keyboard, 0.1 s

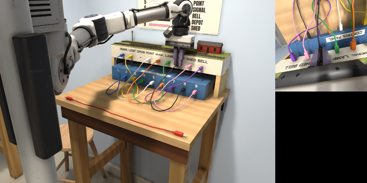R 177 275 986, 0 100 0, -84 0 54, 11. Base. Camera 407, 0 38 92, 100 -1 0

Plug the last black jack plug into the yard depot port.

> d1 w2 x11
